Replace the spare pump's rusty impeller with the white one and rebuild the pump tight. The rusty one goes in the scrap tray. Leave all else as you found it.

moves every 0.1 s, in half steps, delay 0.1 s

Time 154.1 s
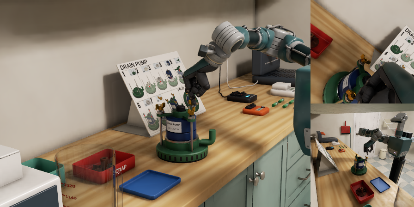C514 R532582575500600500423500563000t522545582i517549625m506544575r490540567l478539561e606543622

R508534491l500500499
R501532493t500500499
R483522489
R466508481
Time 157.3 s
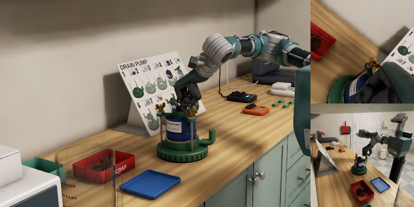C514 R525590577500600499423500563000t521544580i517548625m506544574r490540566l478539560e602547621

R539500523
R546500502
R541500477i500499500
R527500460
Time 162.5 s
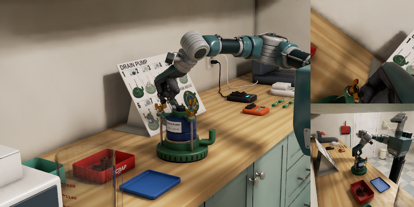C514 R511590594500600500423500564000t521544580i517551626m506544574r490540566l478539560e601550622

R456500468
R453500494i500498499
R461502522i500499500
R483500541i500501501
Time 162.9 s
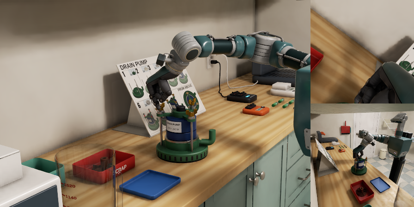C514 R503590590500600500423500563000t521544580i518543622m506544574r490540566l478539560e594548618

R508500546
R528498535i499504502
R542498515i499504501
R546500492i499503501
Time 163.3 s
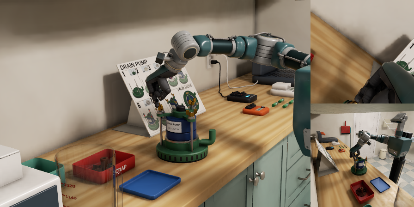C514 R504590598500600500423500563000t521544580i518546624m506544574r490540566l478539560e597550620

R539500470i499503501
R518500455
R490500450e473490485
R470500461
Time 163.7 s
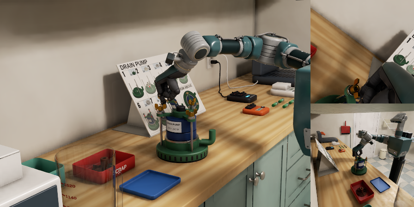C514 R511590594500600500423500564000t521544580i516552626m506544574r490540566l478539560e601550622

R451500474i500497499
R452502501
R465502528
R491500545i499501500
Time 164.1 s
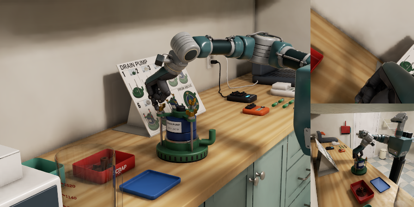C514 R502590591501600500422500563000t521544580i518545624m506544574r490540566l478539560e594549617

R516498546
R536498531
R548498509
R544500485i499501501
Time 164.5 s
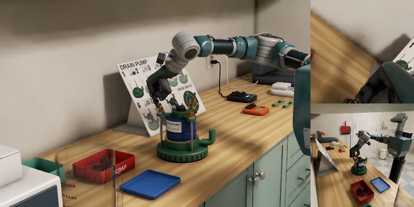C514 R505590598500600500423500563000t521544580i517548624m506544574r490540566l478539560e598550620

R531500464e512494505
R508500451e487490491
R483500452
R465500465i500497499
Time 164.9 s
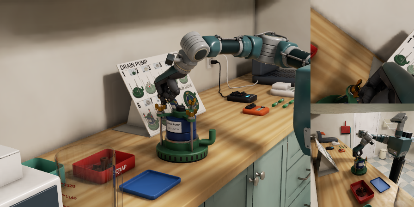C514 R510590593500600500423500564000t521544580i517549625m506544574r490540566l478539560e601549621

R454500487
R457500513i500501500
R474500536
R499500544i499502500
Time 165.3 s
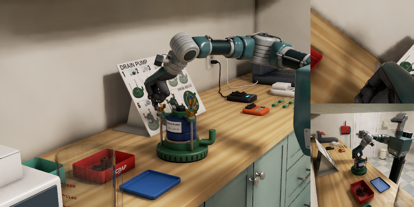C514 R502590592501600500423500563000t521544580i518544623m506544574r490540566l478539560e594549617

R521498539i499505502
R537498521i499506502
R547500501i499503501
R542502475i499502501e521494510
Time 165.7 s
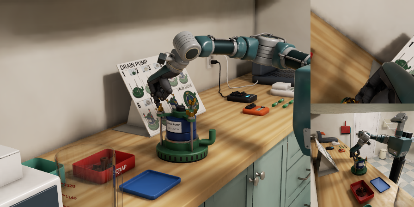C514 R506590599500600500423500563000t521544580i517549625m506544574r490540566l478539560e599550620

R526500457
R500500450
R475500455i500495499
R457500471i501495498
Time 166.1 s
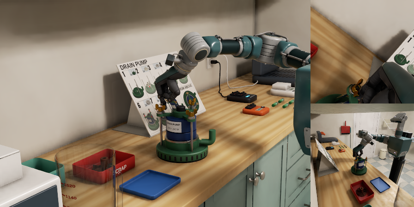C514 R511590593500600500423500564000t521544580i517551626m506544574r490540566l478539560e601549621

R447500492
R460500519
R483500541i499502501
R509498545
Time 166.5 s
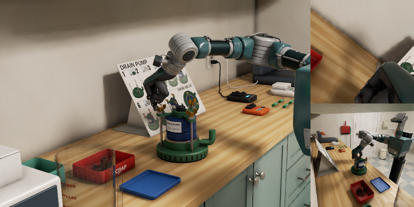C514 R501591592501600500422500563000t521544580i518544623m506544574r490540566l478539560e594550617

R531500537
R542500515i499505501e540496521
R545500491i499504501
R535498477i500501500
